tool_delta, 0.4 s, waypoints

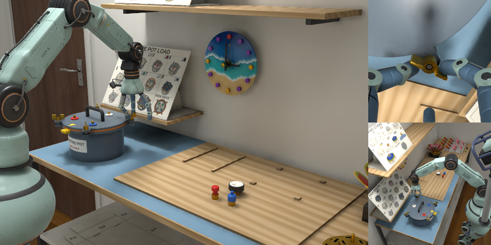R -202 495 1722, 1 100 0, 81 -1 59, 62, tips 0 -23 147, 21 11 147, -62 35 148. Base. Camera 658, 0 29 96, 100 0 0

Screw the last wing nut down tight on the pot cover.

R497488500501499595496t500500500i489503498m500500500 B500500500
